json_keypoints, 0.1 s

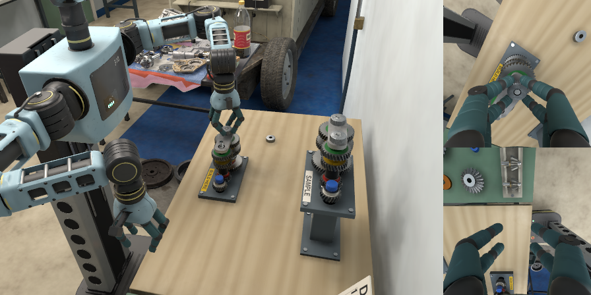R 322 -384 166, 0 0 -100, -100 5 0, 43, tips 19 -30 131, 19 29 131, -19 30 131, -19 -30 131. L 426 68 170, 0 0 -100, 87 49 0, 7, tips 19 12 131, 19 -12 131, -19 -15 131, -19 16 132. Base. Camera 633 -892 828, -18 78 -60, 98 19 -5
{"right": {"points": [321.7, -384.6, 286.4, 353.2, -385.6, 166.4, 290.2, -382.6, 166.4], "thumb": [18.6, -29.8, 131.1], "index": [18.6, 29.5, 130.8], "middle": [-18.6, 29.8, 130.6], "ring": [-18.6, -30.4, 130.7]}, "left": {"points": [426.1, 67.5, 290.3, 438.1, 74.5, 170.3, 414.4, 61.1, 170.3], "thumb": [18.9, 11.5, 130.6], "index": [18.6, -11.8, 130.9], "middle": [-18.6, -15.2, 130.9], "ring": [-18.6, 16.1, 131.6]}, "base": [0.0, 0.0, 0.000]}

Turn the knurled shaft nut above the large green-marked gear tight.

{"right": {"points": [321.9, -385.0, 286.2, 353.4, -386.0, 166.2, 290.4, -383.0, 166.2], "thumb": [18.6, -30.0, 131.1], "index": [18.6, 29.8, 130.9], "middle": [-18.6, 29.6, 130.7], "ring": [-18.6, -30.9, 131.2]}, "left": {"points": [426.0, 66.5, 290.8, 436.0, 65.4, 170.8, 416.2, 68.1, 170.8], "thumb": [18.9, 2.5, 126.6], "index": [18.6, 3.2, 123.9], "middle": [-18.6, 2.8, 123.9], "ring": [-18.6, -3.9, 122.6]}, "base": [0.1, 0.0, 0.000]}
